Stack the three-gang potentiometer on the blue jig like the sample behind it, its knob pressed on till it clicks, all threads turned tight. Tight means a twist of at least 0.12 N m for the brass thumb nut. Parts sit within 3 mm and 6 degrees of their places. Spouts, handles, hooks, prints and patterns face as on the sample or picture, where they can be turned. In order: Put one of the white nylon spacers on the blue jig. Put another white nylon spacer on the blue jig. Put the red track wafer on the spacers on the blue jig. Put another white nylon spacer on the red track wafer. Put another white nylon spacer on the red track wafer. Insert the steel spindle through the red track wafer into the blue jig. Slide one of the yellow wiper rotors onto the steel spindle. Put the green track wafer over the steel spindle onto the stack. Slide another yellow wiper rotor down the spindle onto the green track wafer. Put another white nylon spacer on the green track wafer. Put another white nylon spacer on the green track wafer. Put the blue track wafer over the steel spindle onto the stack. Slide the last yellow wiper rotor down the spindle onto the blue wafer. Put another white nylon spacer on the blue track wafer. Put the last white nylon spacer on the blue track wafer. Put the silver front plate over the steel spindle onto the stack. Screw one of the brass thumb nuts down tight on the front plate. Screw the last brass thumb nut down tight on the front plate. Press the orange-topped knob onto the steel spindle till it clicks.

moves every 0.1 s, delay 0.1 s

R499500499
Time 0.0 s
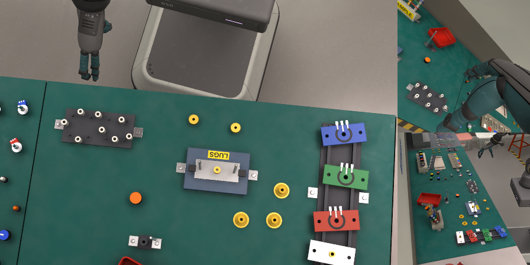C578 R453764345500600500473500404080t513490603i518589604m503590605e505708432

B500505500
B500517500
R501500499 B500533500
B500548500
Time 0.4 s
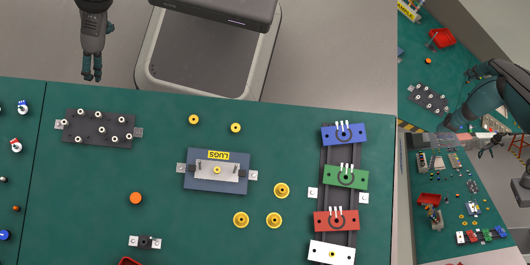C578 R458764344500600500473500404080t513490603i518589604m503590605e511708431

B500557500
B500559500
B500554500
B500542500
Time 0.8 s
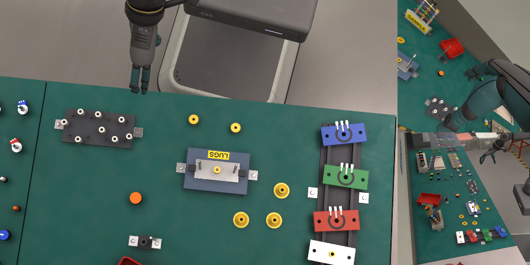C578 R481764338500600500473500404080t513490603i518589604m503590605e532708425

B500527500
hold
hold
hold
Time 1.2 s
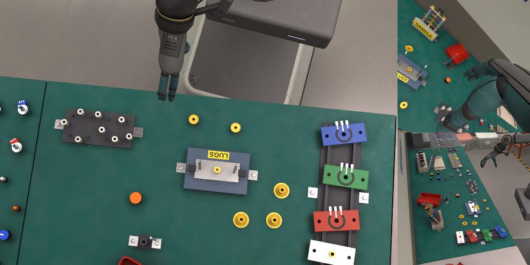C578 R487764336500600500473500404080t513490603i518589604m503590605e539708423

hold
hold
hold
hold
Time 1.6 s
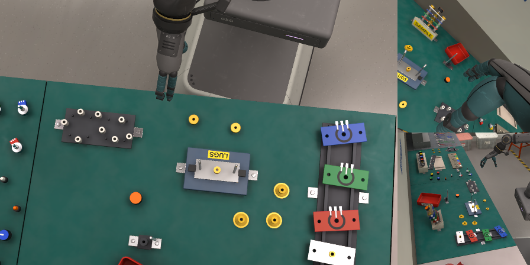C578 R487764336500600500473500404080t513490603i518589604m503590605e539708423

R499501499
R499506499e500506500
R499514499e500514500
R500524500e500523500
R500533500e500528500
R500535500e500530500
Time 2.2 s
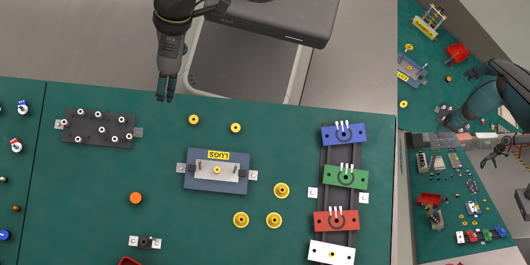C578 R487768336500600500473500404080t513490603i518589604m503590605e539713423

R499535499e499530500
R499531499e500530500
R499530499e500530500
R499529500e500530500
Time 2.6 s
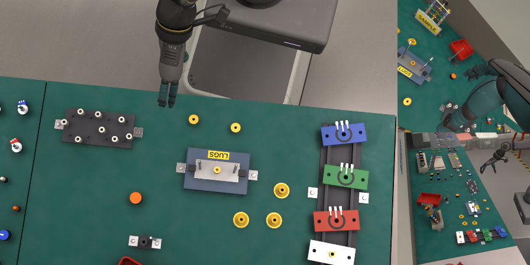C578 R487777336500600500473500404080t513490603i518589604m503590605e539720423

R499529500e500530500
R499527500e500530500
R500520499e501527501
R500512499
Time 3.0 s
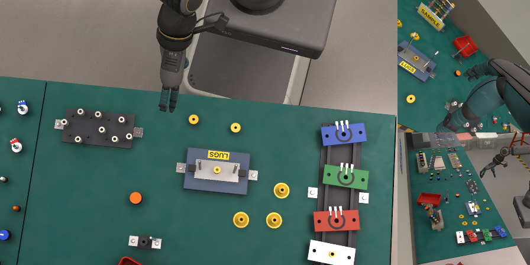C578 R487787336500600500473500404080t513490603i518589604m503590605e539731423

hold
hold
hold
R485506497499502499500t500501501i500499501m500498500
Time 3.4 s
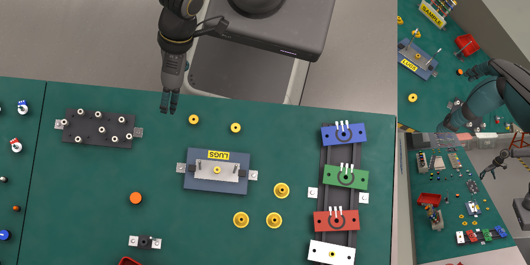C578 R487789336500600500473500404080t513490603i518589604m503590605e539733423

R469513495498504499500t500507501i500493501m500493500
R453526492497506498500t500511501i500488501m500488500
R445538491497507498500t500514501i500490500m500488500
R442548491497507499500t500513500i500494499m500488500
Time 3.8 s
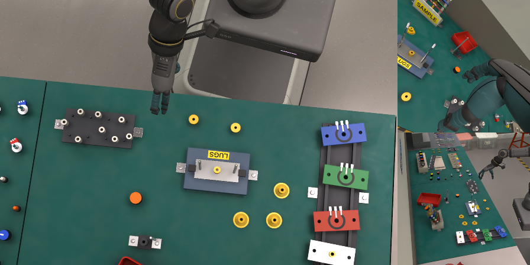C578 R479793334502600498470499405069t513498604i518579607m503581605e534732416

R442554491496508499500t500512500i500493499m500488500
R444558492496508499500t500512500i500490500m500488500
R448558492496508499500t500513500i500489500m500488500
R457554494497507500500t500511500i500489500m500488500
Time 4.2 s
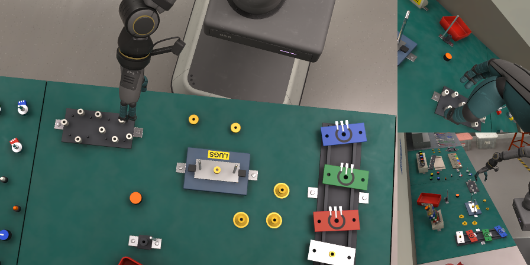C578 R462809331503600494463496407042t513512605i518569606m503567605e523733401

R468546496497506500500t500509500i500488500m500495500
R481531498t500503500i500494500m500495500
R490517499t500499500i500498500m500499500
Rt500504499i500497499m500496499
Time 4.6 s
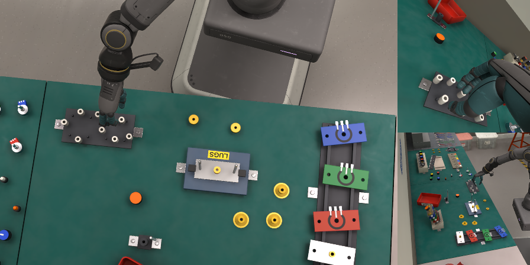C578 R453822330504600491458494410023t513522605i518558606m503558605e516736393

Rt500502500i500498500m500498500
R500501499500501500500t500503499i500497499
Rt501506499i500495499m500498500
Rt500499500i501500500m500501500
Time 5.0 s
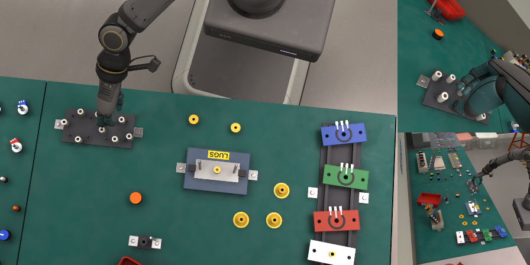C578 R452823330503600491457493410019t513524604i518555605m504556605e516736393

Ri500501501m500501500
Rm500501500
hold
hold
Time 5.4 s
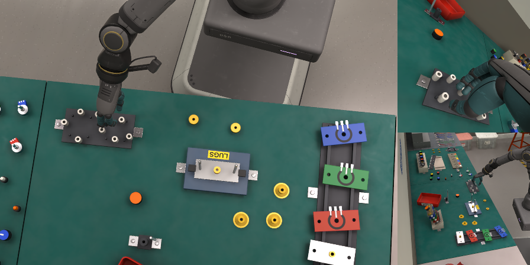C578 R452823330503600491456493410020t513523604i518555606m504556605e516736393

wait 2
R503504498
R506508497
R508512496
R507515497
R504515498
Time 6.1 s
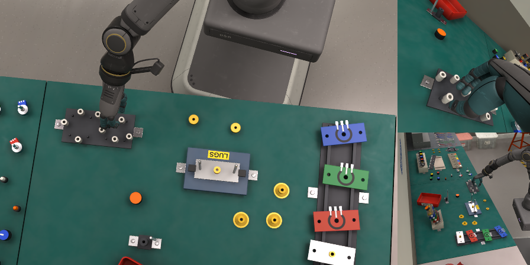C578 R454826329503600491456493410020t513523604i518555606m504556605e516736392

R502514499
R501511499
R500509500
hold
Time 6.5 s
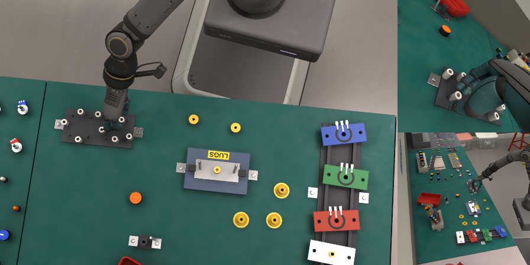C578 R455829329503600491456493410020t513523604i518555606m504556605e514737391

hold
hold
hold
Rt500503500i500496500m500497500
Rt500505500i500494500m500495500
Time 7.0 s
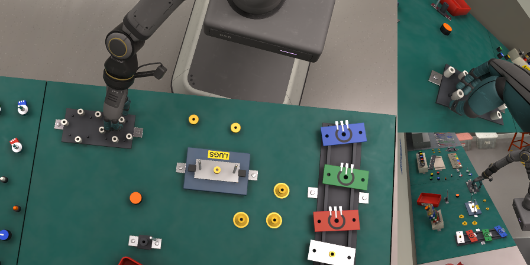C578 R454830329503600491456493410019t513523604i518555606m504555605e514737390

Rt500505500m500495500
Rt500504500m500495500
Rt500502500i500497499m500499500
Rt500506498i500494498m500498499
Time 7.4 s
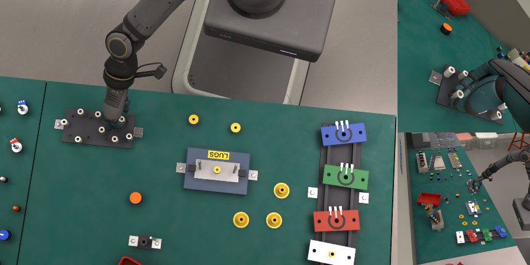C578 R454830329503600491456493410010t513527605i518550606m504550605e514737390

R500498499t500505498
R500491499t501504499
R502481498
R513469494
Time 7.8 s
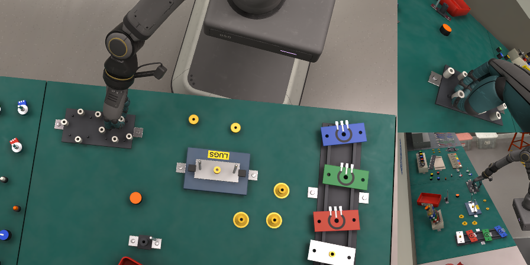C578 R454829329503600491456493410007t512529604i518548605m504549604e514737390

R526460488t501504499
R542456480t501505499
R553457475
R560461472500500501500t501506499i499495499
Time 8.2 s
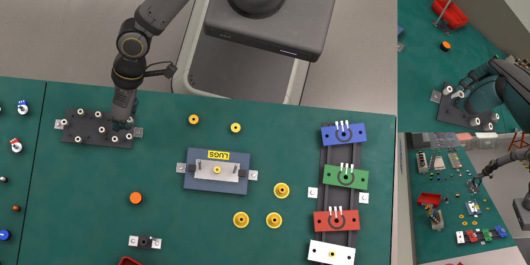C578 R464816324503600491457493410007t512529604i518548605m504549604e523733398

R564464470t502506498m500499500
R566467469t502507498i499494498
R567469468i500493498m500498500
R568471468500501500500
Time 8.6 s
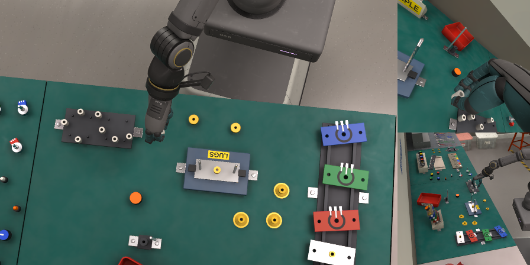C578 R484806315502600491457493410006t513530604i518548606m504548605e529732406

R569472468t501505499i500494498m500499500
R567475468t501504499i499495498
R564478470500501500500t501503499m500501500
R555484474t501502499i499497499
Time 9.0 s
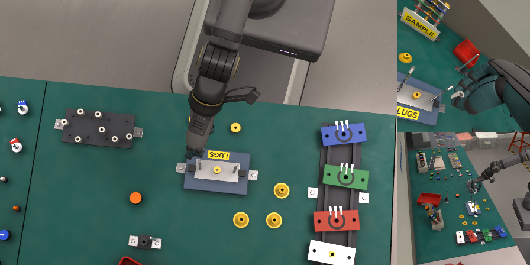C578 R504798306502600492456493410006t512529604i518548605m504548605e531732407

R545490479500501500500
R529495486
Rt502506499i500496499m500499500
Rt502508498i500494498
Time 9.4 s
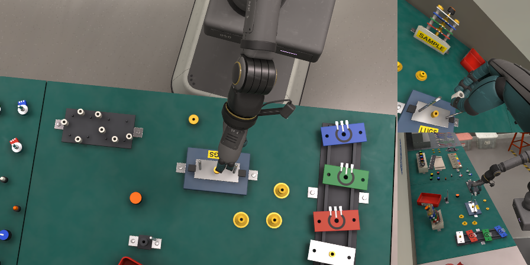C578 R515796300501600492456493411008t512528604i517548606m503549605e532732405

R501500499t502508498
Rt501506498
Rt501504499i500495499
Rt501503500i500496499
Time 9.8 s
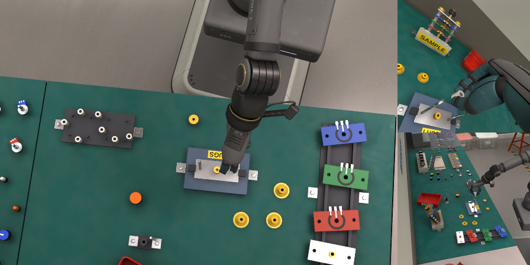C578 R516796300502600492456493411006t513529604i518548606m503548605e532732404

Rt501502500
Ri499497499m500501500
R498500500t501502499
hold
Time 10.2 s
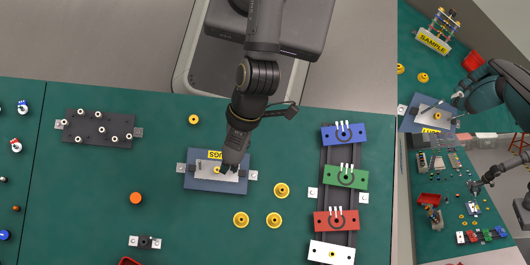C578 R516796300502600492456493411007t513528605i518548606m503549605e532732404

Ri500498499
hold
R499500499t501502500
Rt501505499i500497499m500499500
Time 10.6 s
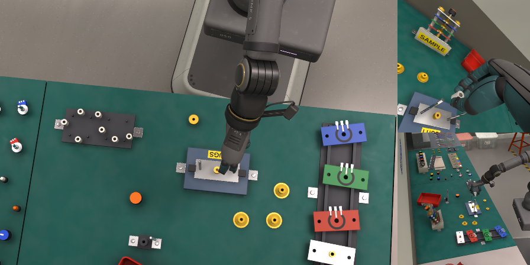C578 R515796300502600492456493411008t513528604i518548606m503549605e532732404

Rt501506499i500496499
R501503499
R503508497500500499500t501504499
R504512497t501502499
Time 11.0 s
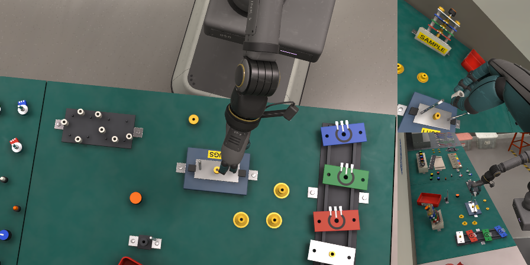C578 R515796300502600492456493411006t513529604i518548606m503548605e532732404

R504514497i499497499
R502514498501500499500t501502500
R501512499t501502500
R500510499m500501500
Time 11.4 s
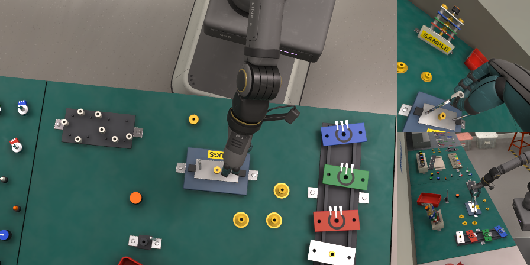C578 R517800299503600492455494411007t513528605i518548606m503548605e531732402

R499509499t500502499
R499509500i500498499
R499510500
R499513500499500498500
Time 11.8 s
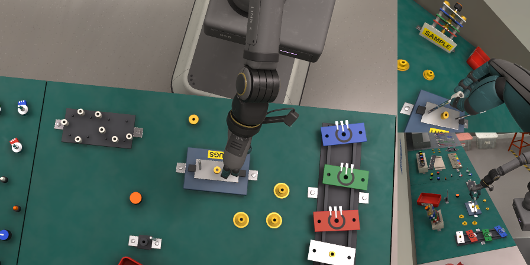C578 R517804299503600492455494411008t513528604i518548606m503549605e531732401

R499517500498500496500t501505499i500497499m500499500
R498522500496499492500t501507499i500495499m500498500
R498526501494499487500t501508498m500498499
R497530501492498484500t501505499
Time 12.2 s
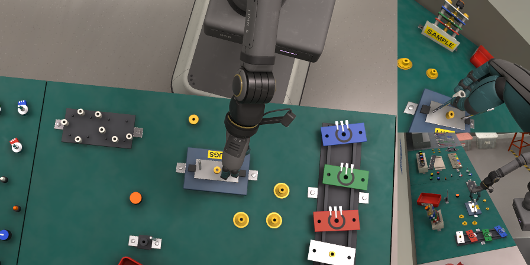C578 R517809299509599489456494410005t513529604i518547606m503548605e530732400

R496536501493499484500t501503499i499497499m500500499
R495535500493500488500t501502499m500499500
R496534500i500498499m500500501
R497533500t500502499
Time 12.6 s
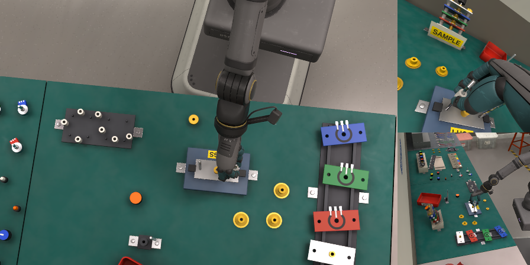C578 R517818299523596483456495410006t513529604i517547606m503548605e528733397

R498528500t500502500
R498523500t500501500
R499515500t500502500
hold
